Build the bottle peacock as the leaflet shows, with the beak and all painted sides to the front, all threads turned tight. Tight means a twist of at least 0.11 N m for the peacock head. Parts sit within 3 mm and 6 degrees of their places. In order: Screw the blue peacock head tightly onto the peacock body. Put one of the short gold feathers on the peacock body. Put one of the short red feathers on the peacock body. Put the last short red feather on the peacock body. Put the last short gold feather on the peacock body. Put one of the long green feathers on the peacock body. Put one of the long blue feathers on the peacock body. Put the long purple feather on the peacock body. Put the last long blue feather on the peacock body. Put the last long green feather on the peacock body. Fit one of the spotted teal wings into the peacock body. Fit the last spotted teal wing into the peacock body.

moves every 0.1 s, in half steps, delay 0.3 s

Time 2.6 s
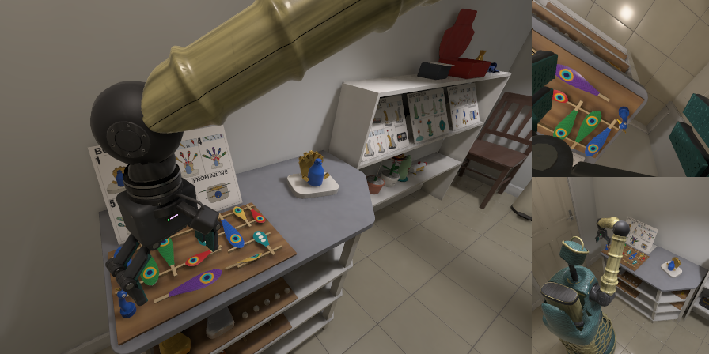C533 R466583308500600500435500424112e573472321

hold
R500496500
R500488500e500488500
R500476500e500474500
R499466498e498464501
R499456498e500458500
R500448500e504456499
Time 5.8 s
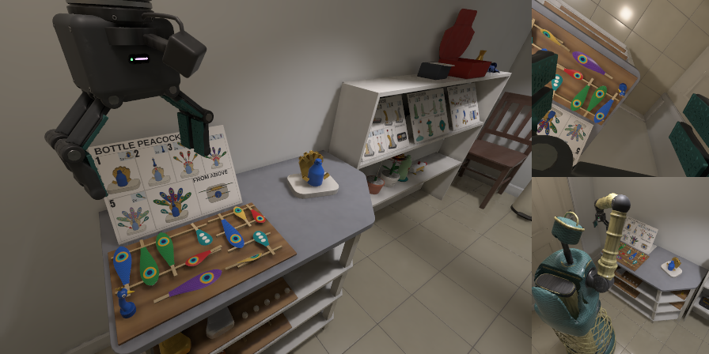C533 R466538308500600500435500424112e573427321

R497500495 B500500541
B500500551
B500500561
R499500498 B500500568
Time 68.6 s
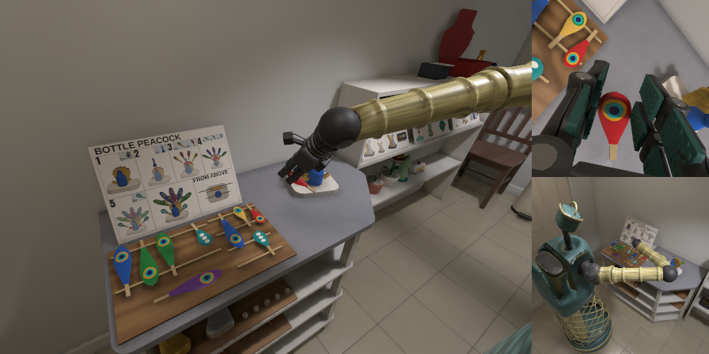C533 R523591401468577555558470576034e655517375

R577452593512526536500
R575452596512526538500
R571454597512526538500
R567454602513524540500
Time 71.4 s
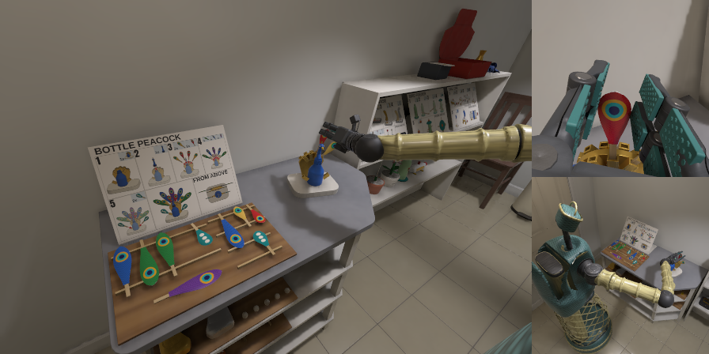C533 R564589471468515594586547521034e682545359

R498510499
R498510499
R498510499499500502500
R497510497
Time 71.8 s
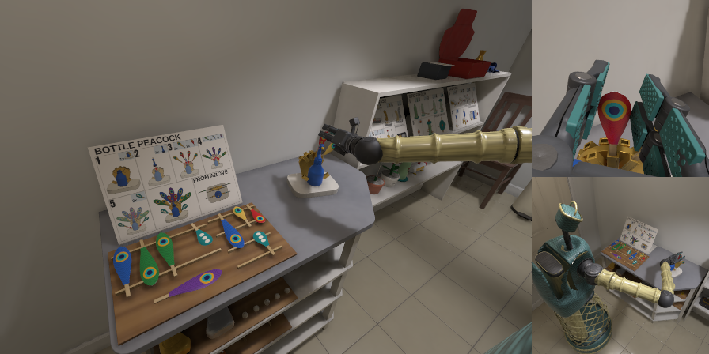C533 R563591471468515594585549521034e681546360

R497508497
R496506499
R496506499
R496508499
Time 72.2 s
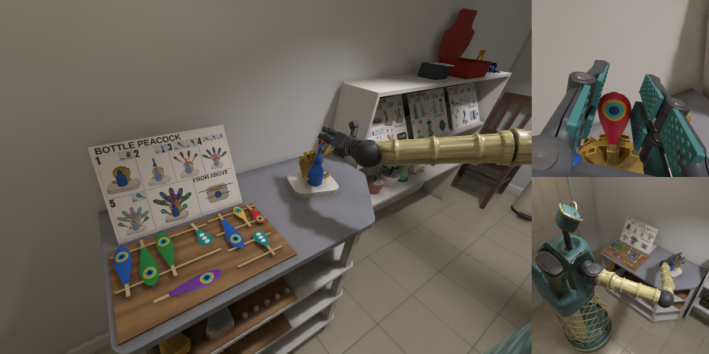C533 R563594471468515594584550521034e681547360

R498500501
hold
hold
hold
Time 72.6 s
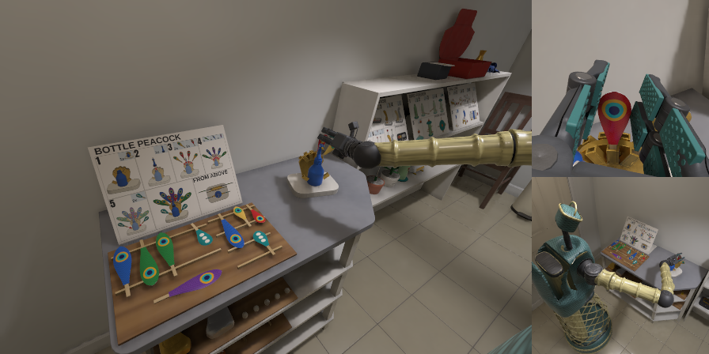C533 R563594471468514594584550521034e680548360

hold
hold
R499500498500500500511
hold
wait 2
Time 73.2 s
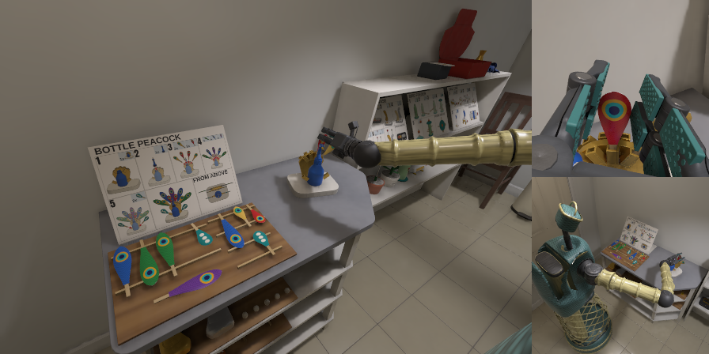C533 R563594471468515594584550521034e681547360

R499494496
R503484479501500498500
R504472460501496489500
R495460450504490468500
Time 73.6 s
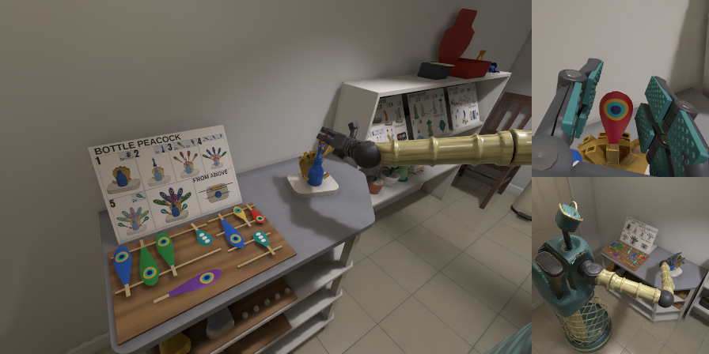C533 R563594471468515594584550521045e681547360

R478454450506482447495
R465452453508478438500
R461454454506476438500
R458458451506472438500
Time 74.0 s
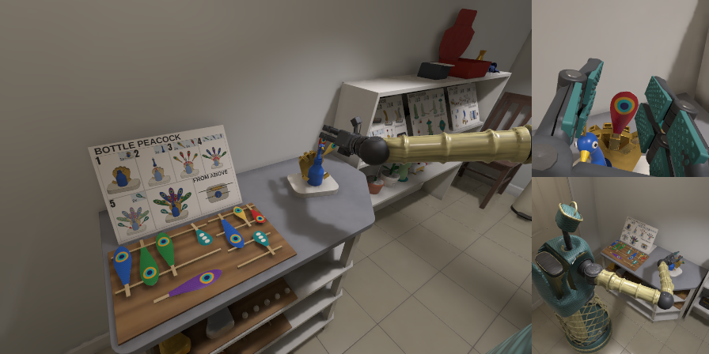C533 R563588462466518592590534527044e685544357

R456466452507470440500
R452476451507468440500
R449484447507466442500
R448490445507464442500
